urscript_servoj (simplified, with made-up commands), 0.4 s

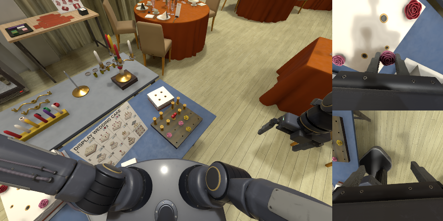R joints 13 -22 -22 114 -25 75 4, 198 -436 381, 0 0 -100, -57 -82 0, 110. L joints 62 28 -17 98 6 35 -5, 172 611 131, 0 0 -100, 96 -27 0, 34. Torso joints 579. Base. Head -1 56. Camera 42 -1 829, 56 -2 -83, -3 -100 0
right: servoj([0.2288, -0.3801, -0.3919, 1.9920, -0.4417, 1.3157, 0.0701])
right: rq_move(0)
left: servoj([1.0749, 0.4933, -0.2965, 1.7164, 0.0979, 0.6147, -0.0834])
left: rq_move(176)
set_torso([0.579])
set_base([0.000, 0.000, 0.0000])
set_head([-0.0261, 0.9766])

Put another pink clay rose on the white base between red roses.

left: servoj([1.0819, 0.4989, -0.2942, 1.7128, 0.1006, 0.6108, -0.0907])
left: rq_move(190)
set_base([0.000, 0.000, -0.0001])
